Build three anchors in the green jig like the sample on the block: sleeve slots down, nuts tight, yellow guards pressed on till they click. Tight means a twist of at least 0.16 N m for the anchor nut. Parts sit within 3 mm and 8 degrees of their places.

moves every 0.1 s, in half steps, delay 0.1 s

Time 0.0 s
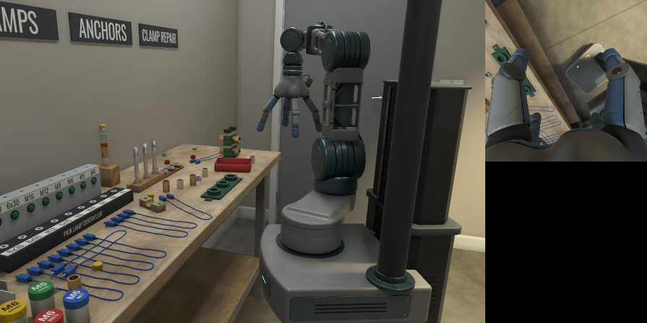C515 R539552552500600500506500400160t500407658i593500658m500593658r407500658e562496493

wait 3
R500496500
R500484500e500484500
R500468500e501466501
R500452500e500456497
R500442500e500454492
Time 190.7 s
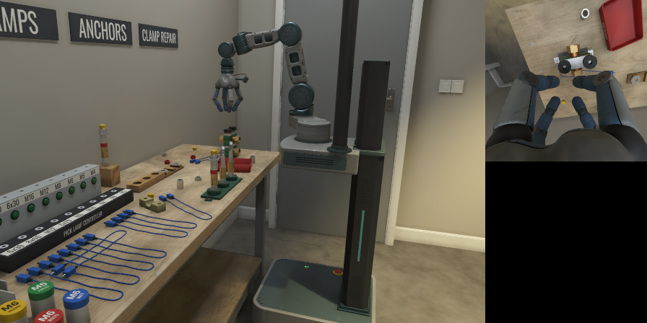C515 R479559700501600500404501471040t500471657i529500657m500530657r471500657e547476687

R414548443500492503500
R414548443501492501500e418528485
R414548443500492500500
R415548444499492501500
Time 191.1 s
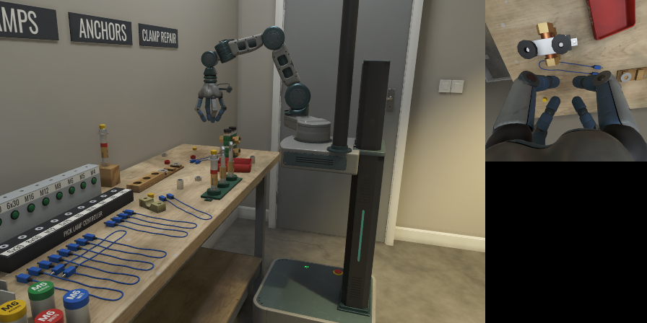C515 R461570688501600500406501466040t500471657i529500657m500530657r471500657e529482684

R412548444500492503500
R414548443500492503500
R415546444500492503500
R414546445500494503500
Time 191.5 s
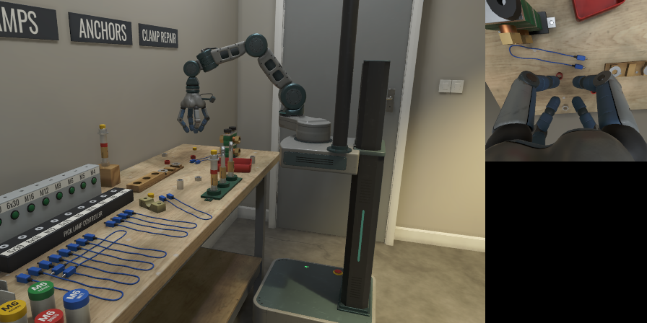C515 R443580676501600500408501460040t500471657i529500657m500530657r471500657e510490678

R414548445501494501500
R415548444500492500500
R420546448499492501500
R438540460500494503500
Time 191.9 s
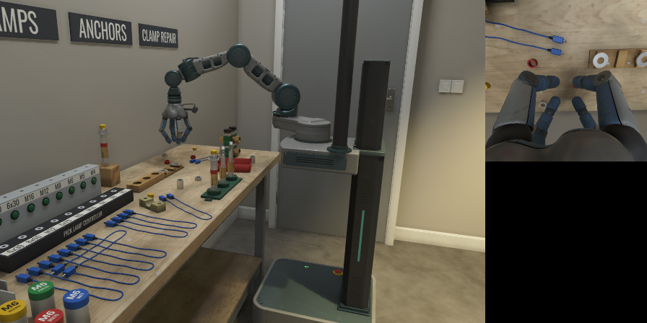C515 R425590665501600500410501456040t500471657i529500657m500530657r471500657e492501670

R460536475
R480526489
R493516499
R499508501
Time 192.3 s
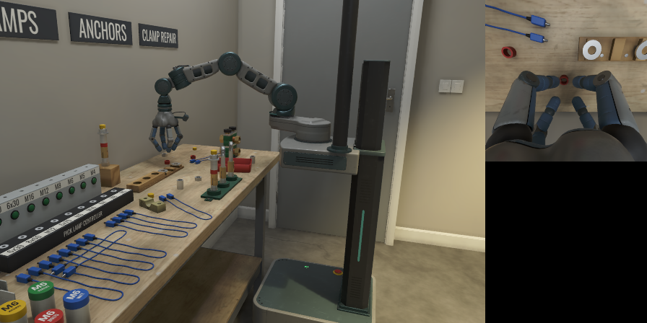C515 R419596662501600500411501455040t500471657i529500657m500530657r471500657e487507667

hold
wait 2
R501500501
hold
R500508503
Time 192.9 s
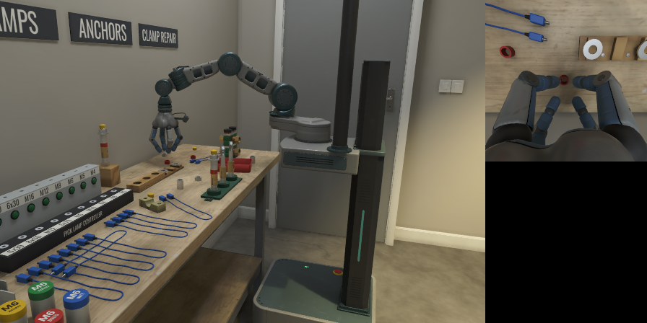C515 R419596662500600500411500455040t500471657i529500657m500530657r471500657e487507667

R499520504
R500536506
R499548507
R499550507
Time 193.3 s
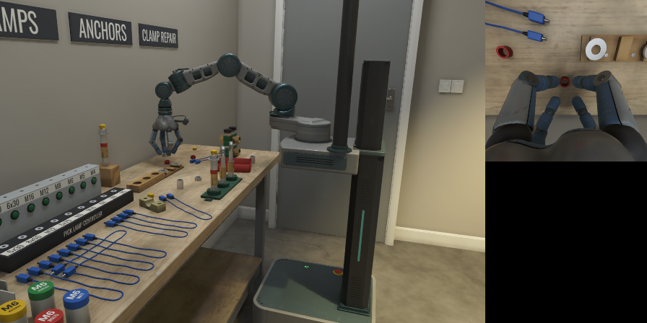C515 R419602663500600500411500455040t500471657i529500657m500530657r471500657e485510667

R499544504e492526503
R501528501500498500500e497518503
R500512500e499510501
R500502500
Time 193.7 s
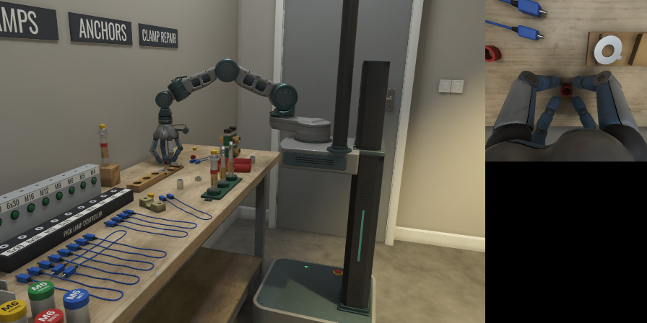C515 R419609664500600500411500454040t500471657i529500657m500530657r471500657e484514668

hold
Rt500505500i496500500m500496500r504500500
hold
Rt500505500m500496500r504500500
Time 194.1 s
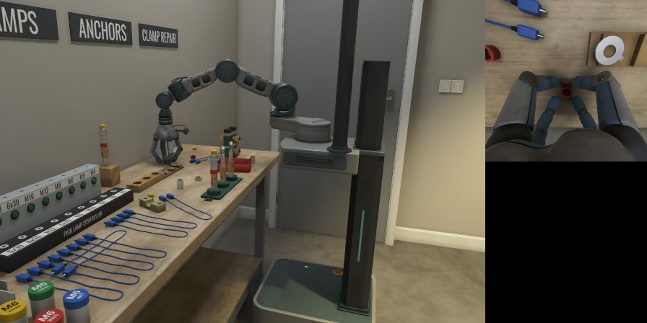C515 R419610663500600500411500454034t500474658i527500657m500527657r473500657e484514668

Rt500505500i496500500m500496500r505500500
Rt500505500i496500500m500496500
Rt500505500m500496500r504500500
Rt500505500i496500500m500496500r505500500
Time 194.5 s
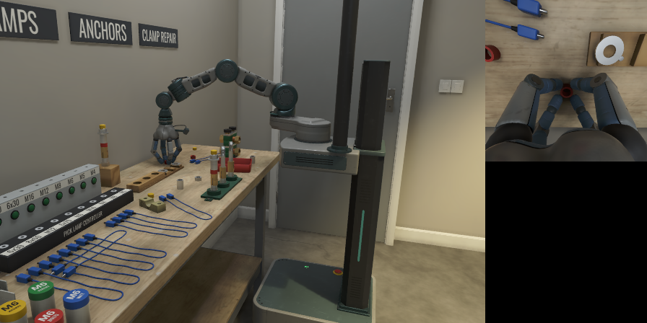C515 R419610663500600500411500454024t500480658i523500657m500523657r477500657e484513668

Rt500505500i496500500m500496500
Rt500503500m500495500r505500500
Rt500500499i501500500m500501500r505500500
Rt500503498i498500499m500496498r503500499
Rt500507497i492500497m500492496r506500497
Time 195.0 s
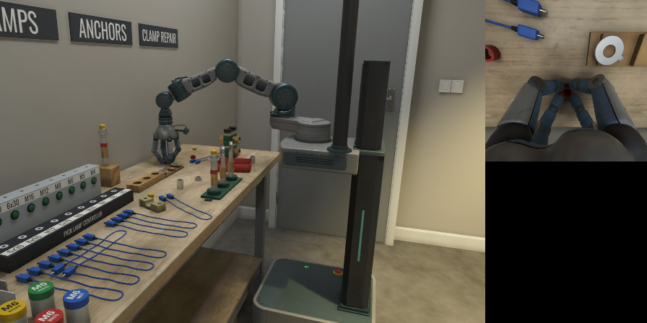C515 R419609663500600500411500454021t500482658i522500658m500522658r482500658e484513668

Ri490500496m500490496r507500496
Rr507500496
hold
Rt500506497
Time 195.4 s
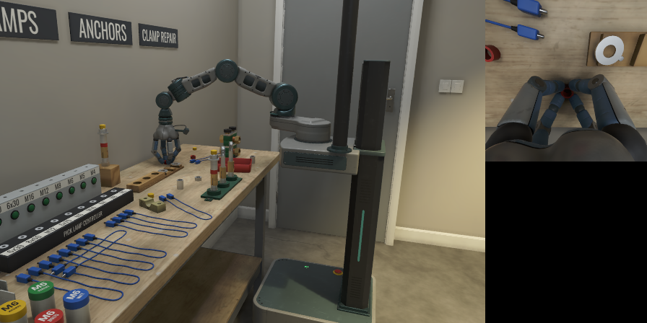C515 R419610663500600500411500454019t500483658i520500657m500521658r482500657e484513668

Rm500490496r507500496
hold
Ri491500496r508500496
R500498500t500507497m501489495
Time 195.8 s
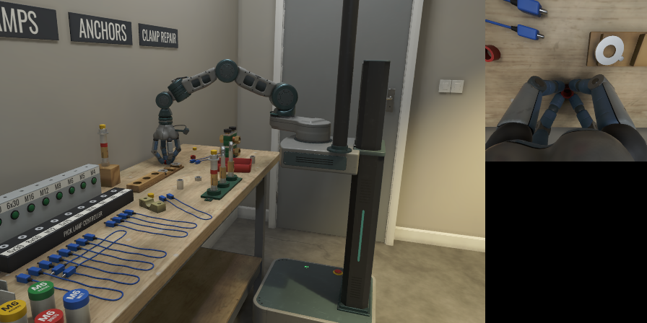C515 R419610663500600500411500454018t500483657i520500657m500521658r482500657e484513668

R501484499i490500495
R506468494m501489495
R517448483m501489495r509500496
R529438467i490500495m501488495
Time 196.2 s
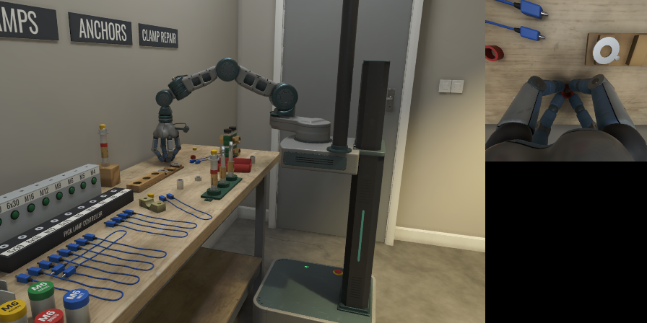C515 R420605663500600500411500454018t500483657i520500657m500521657r482500657e486509667

R545442447
R559454429t500508496i489500495m501487494r510500495
R566464422m501487494
R566466422m501487494
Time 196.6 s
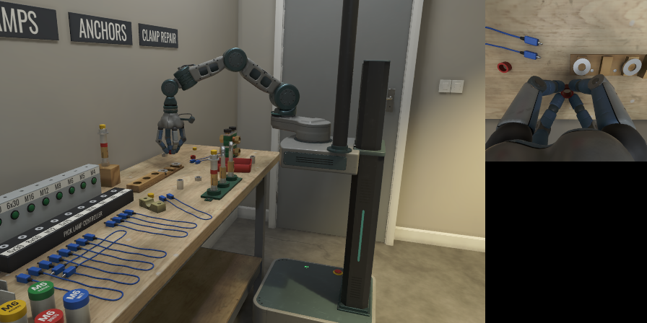C515 R430594650500600500411500454018t500483657i520500657m500521657r482500657e496498663

R566466422i488500495m501487494
R567466421
R567466421e546474478
R566466422
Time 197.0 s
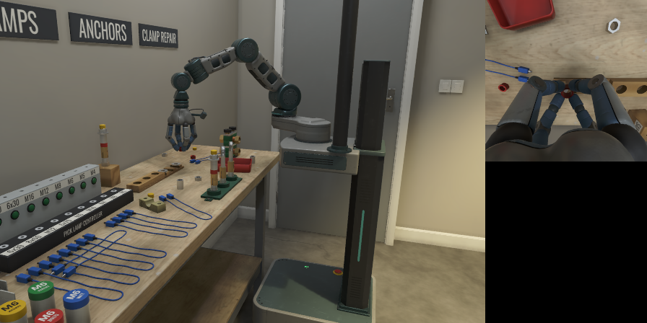C515 R444587634500600500411500454018t500484657i520500657m500521657r482500657e506491657

R566466422
R565466421
R566468419
R566466422
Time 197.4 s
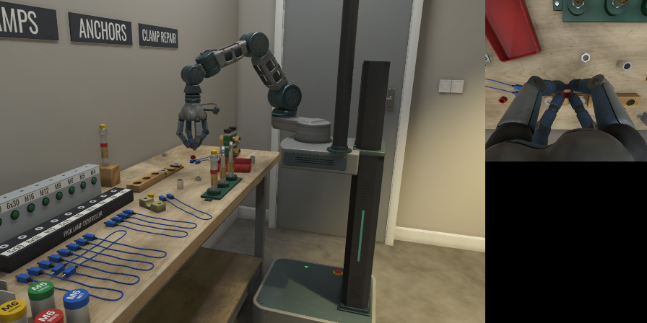C515 R457580617500600500411500454018t500484657i520500657m500521657r482500657e514486652

R566466422
R566466422
R567468421i488500494m501487494
R566468422m501487494
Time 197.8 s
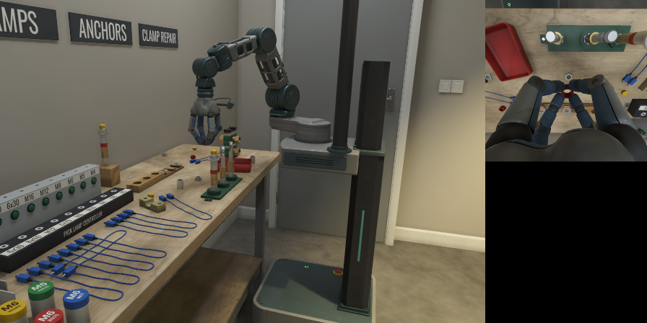C515 R471573600500600500411500454018t500484657i520500657m500521657r482500657e520483647

R561468428m501487494
R554472435m501487494
R540488452t500507497m501487493
R525502471m501487493
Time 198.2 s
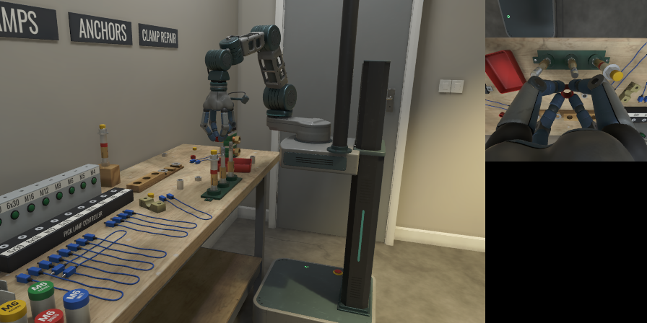C515 R483567585500600500411500454018t500484657i520500657m500521657r482500657e523481641

R511510486m501487494
R504512496m501487494
R500510500m501487494
R499506501m501487494
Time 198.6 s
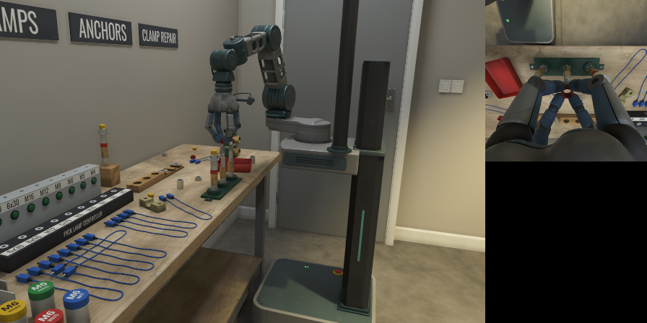C515 R485569582500600501411500454018t500483657i520500657m500520657r482500657e523482640

Rm501487494
Rm501487494
Rm502487494r510500496
Rm502487494
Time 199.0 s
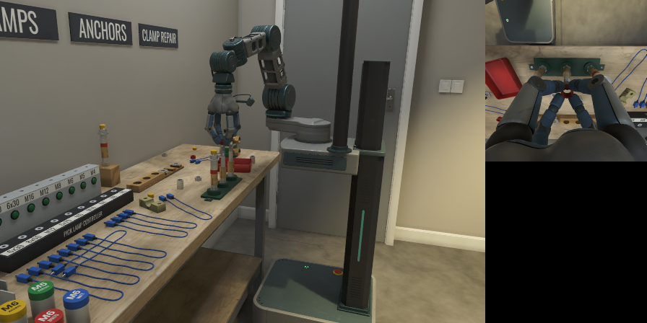C515 R485569583500600500411500454018t500483657i520500657m500520657r482500657e522482640

Rm502487494
R500504500m502487494
R499510501m502487494r510500495
R499514501m502487494
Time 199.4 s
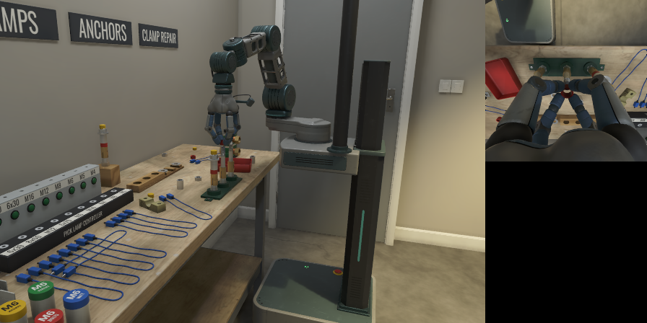C515 R485570583500600500411500454018t500483657i520500657m500520657r482500657e522482640

R500516503m502487494
R501524501m502487494
R500536500m502487494
R500552500m502487494e496518490
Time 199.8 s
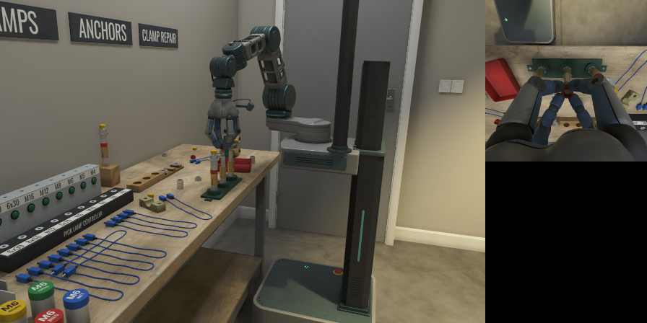C515 R485575583500600500411500454018t500483657i520500657m500520657r482500657e521483638

R500566500m502487494
R500566500m502487494
R500552500m502487494
R500532500t500504498i494500497m501493497r505500497
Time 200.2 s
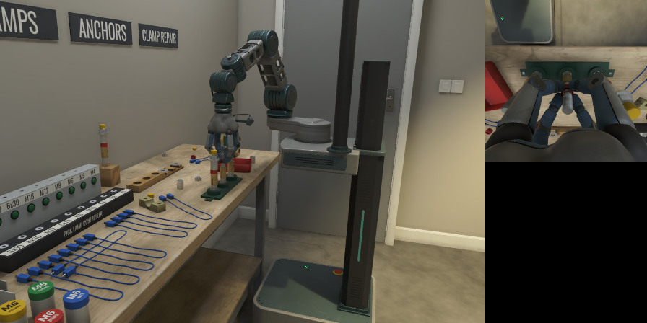C515 R485588583500600501411501454018t500483657i520500657m500520657r482500657e519487635

Rt500501500i499500500m500501500r499500500
Rt500498500i502500500m500502500r498500500
Rt500496500i504500500m500504500r496500500
Rt500487500i511500500m500510500r490500500
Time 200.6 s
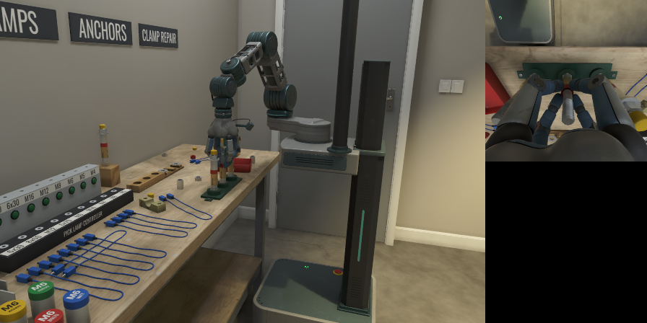C515 R485590583500600500411500454023t500481658i522500657m500523657r480500657e519488634

Rt500488500i511500500m500510500
Rt500492500i505500500m500504500
Ri501500500
hold
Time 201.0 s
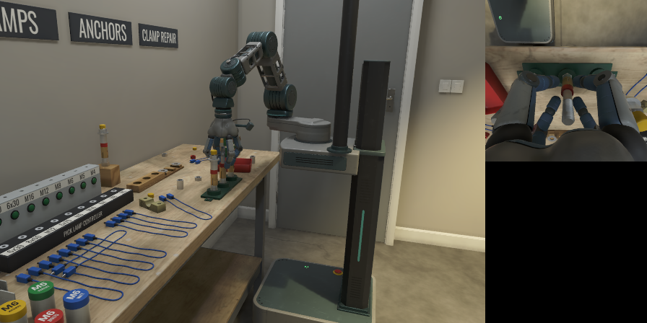C515 R485590583500600500411500454040t500470658i530500657m500530657r471500657e519488634

hold
R500486500
R500468500
R500442500
R500424500
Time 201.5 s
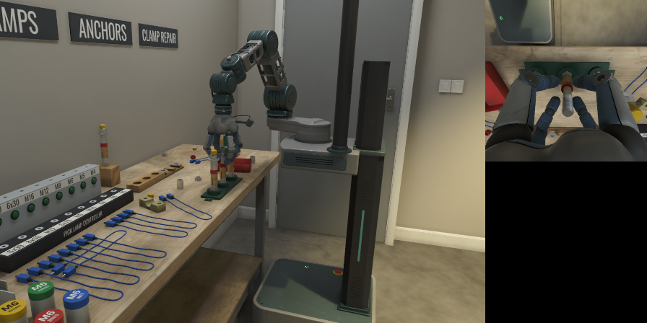C515 R485583583500600500411500454040t500470658i530500657m500529657r471500657e520486637

R493412499
R484414499
R472438498
R460468495
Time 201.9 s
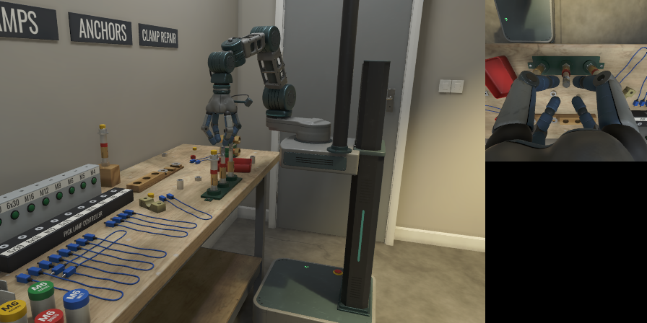C515 R482567583500600500411500454040t500470658i530500657m500529657r471500657e521482640

R443504493
R430532492
R425556492
R425568492
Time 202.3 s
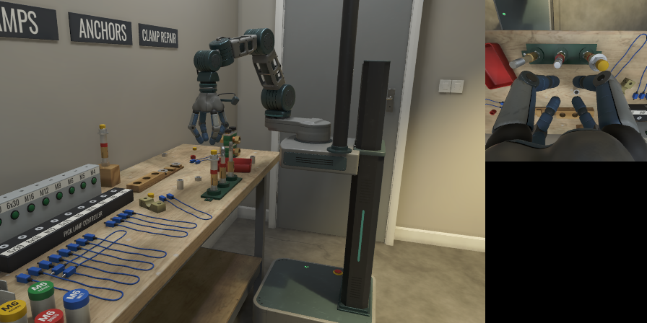C515 R468572581501600500411501454040t500470658i530500657m500529657r471500657e513487634

R428574492e448548467
R430576492e450556471
R432576493e451554473
R438572493
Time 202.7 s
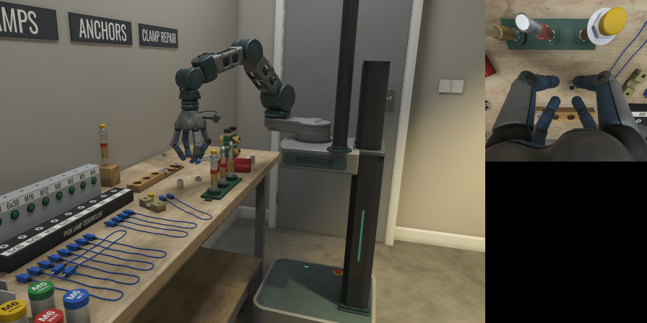C515 R454587580501600501411501454040t500470658i530500657m500529657r471500657e501498627

R453562494
R472548498
R489530500
R496518499
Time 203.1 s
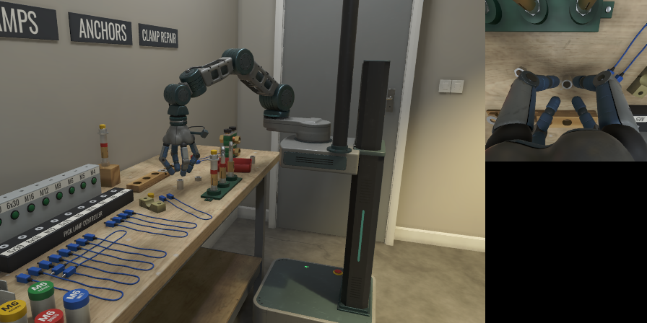C515 R447597579501600500411501454040t500470658i530500657m500529657r471500657e495505624

R500508500
R500504500
hold
hold
hold
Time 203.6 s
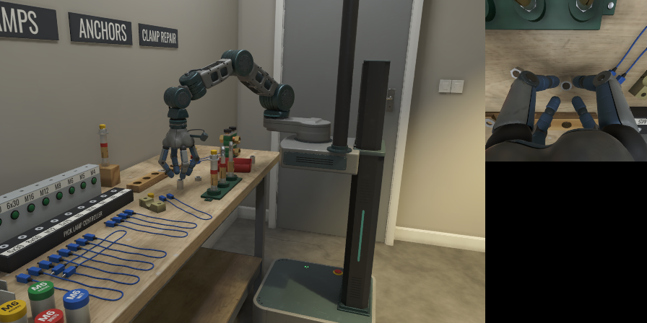C515 R446599579500600500411500454040t500470658i530500657m500529657r471500657e495505623

R501500501
hold
R500508500
R500522500
R500534500500498500500
R500538500
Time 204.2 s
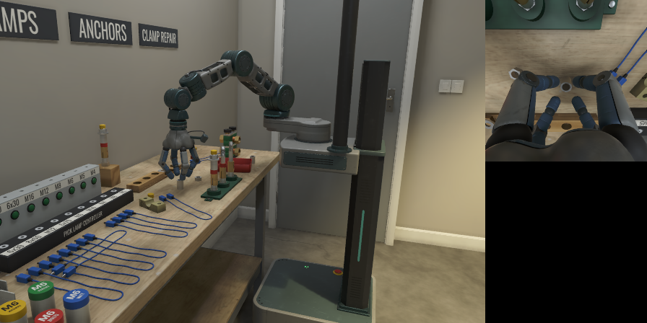C515 R446602579500600500411500454040t500470658i530500657m500529657r471500657e495507623

R500528500
R501514501
hold
hold
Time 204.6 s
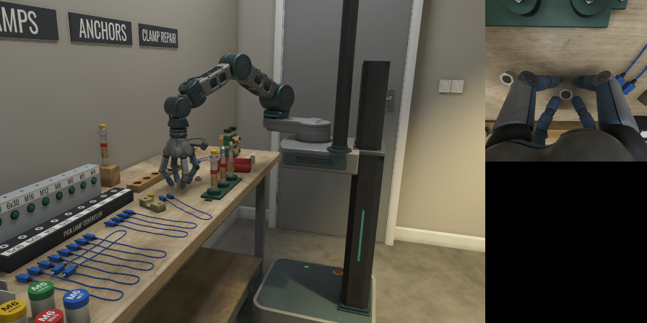C515 R447607579500600500412500453040t500470658i530500657m500529657r471500657e494508622

Rt500505500i495500500m500495500r504500500
hold
Rt500505500r504500500
Rt500505500i495500500m500495500r504500500
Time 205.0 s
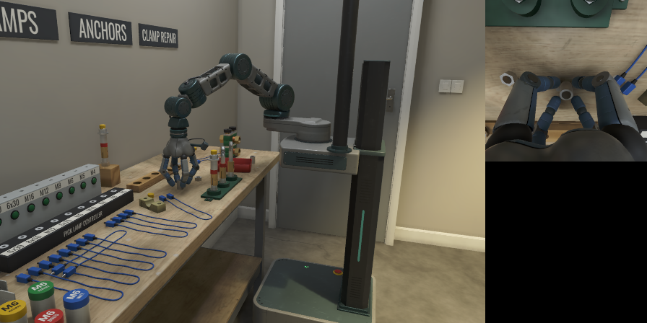C515 R447607579500600500412500453032t500474658i526500657m500525657r474500657e494508622

Rt500505500i495500500m500495500r504500500
Rt500505500m500495500r504500500
Rt500505500i495500500m500495500r504500500
Rt500505500i495500500m500495500r504500500
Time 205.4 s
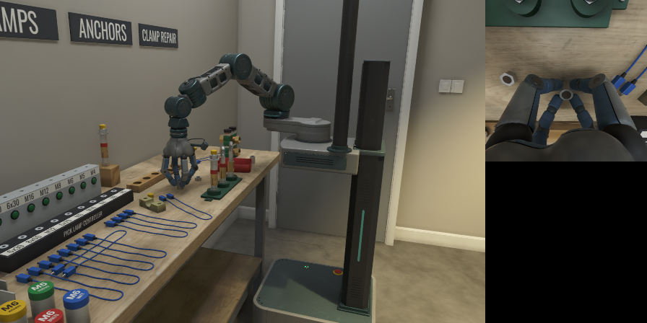C515 R447606579500600500412500453021t500480658i521500657m500520658r478500657e494508622

Rt500500499i498500500m500500499r504500500
Rt500500499i501500499m500500499r505500500
Rt500505498i495500498m500494498r503500499
Rt500508497i490500496m500489496r507500496
Rt500508497i488500495m500489496
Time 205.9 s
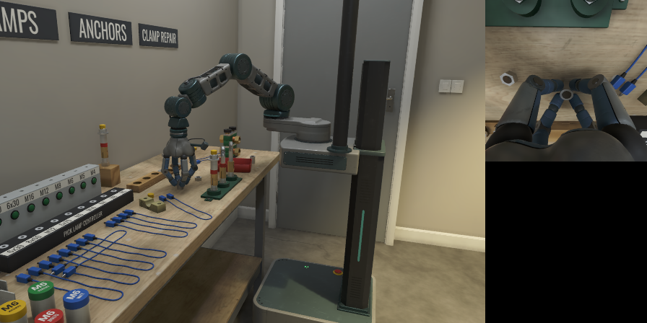C515 R447606579500600500412500453019t500482658i520500658m500520658r481500658e494508622

Rr507500496
Ri490500496
hold
Rm500489495
hold
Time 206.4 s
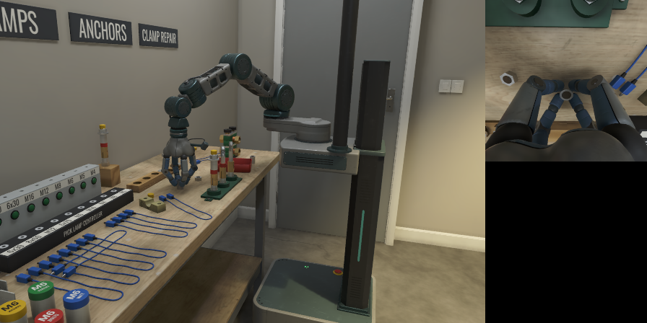C515 R447606579500600500412500453018t500482658i519500658m500519658r481500657e494508622

Ri490500495r508500496
R500498500t500508497i489500495
R500486500m501488495
R503470500r509500496
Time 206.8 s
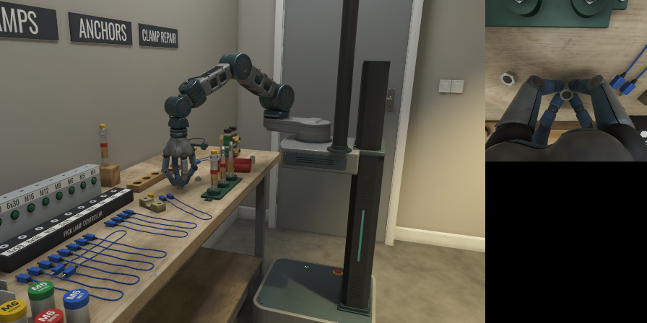C515 R447606579500600500412500453018t500482658i519500658m500519658r481500657e494508622

R513446501
R527428504i488500494m501488494
R545418505t500509496i487500493m501486493r510500495
R561420506m501486493r511500495
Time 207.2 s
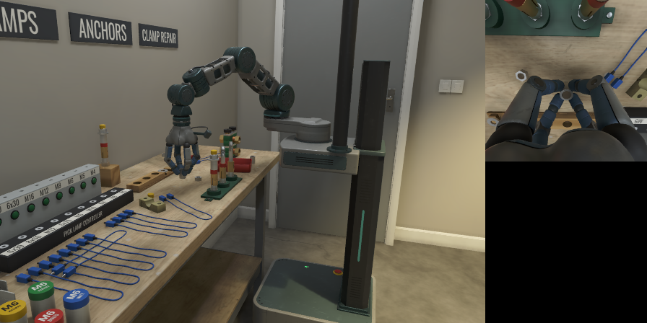C515 R452592580500600500412500453018t500482658i519500658m500519658r481500657e500499626

R568424507m501486494
R571426507i487500494m501486494
R572426508
R574426507
